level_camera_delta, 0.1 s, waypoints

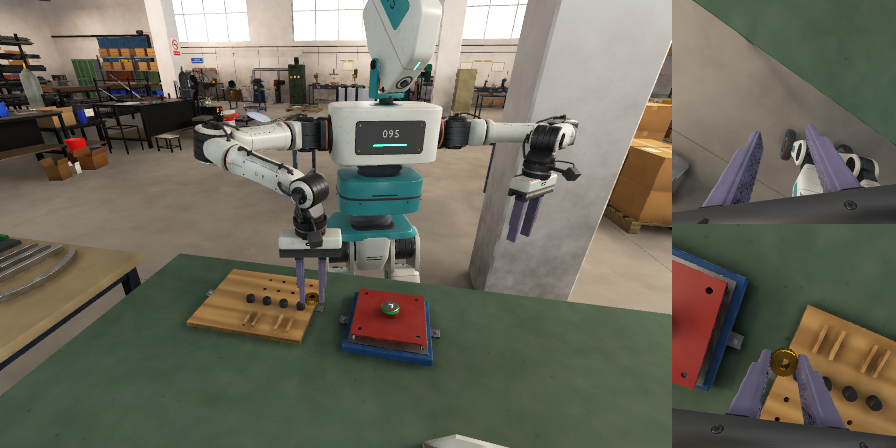R -53 472 597, -1 100 0, -100 -1 -4, 32. L 507 403 783, 0 100 0, -85 0 -52, 54. Base. Camera 539, 0 43 90, 100 -1 0

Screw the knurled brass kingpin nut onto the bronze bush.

R529495497499489499496 L500500499500500500500 B500500500
